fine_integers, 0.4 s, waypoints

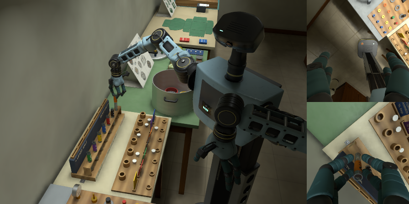R 164 -705 198, 0 0 -100, -11 99 0, 14, tips 19 -16 131, 19 15 131, -19 16 131, -19 -16 131. L 350 216 526, 0 0 -100, 0 -100 0, 112, tips 19 66 131, 19 -66 131, -19 -66 131, -19 66 131. Base. Camera 853 563 1189, -49 -64 -59, -81 59 2
16441,-70504,19815,1719,-31367,-3,1441,1873,-1553,13098,1857,1508,13086,-1857,1607,13123,-1857,-1604,13110,35010,21552,52586,-31409,-26,32,11170,1857,6611,13104,1857,-6607,13105,-1857,-6607,13105,-1857,6615,13101,0,0,0

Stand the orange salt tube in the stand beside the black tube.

16375,-70474,17794,1717,-31370,-4,1488,1872,-1571,13104,1857,1604,13164,-1857,907,12923,-1857,-1007,12914,35016,21528,52588,-31418,-24,15,11170,1857,6611,13104,1857,-6607,13105,-1857,-6607,13105,-1857,6615,13101,-10,-6,-2
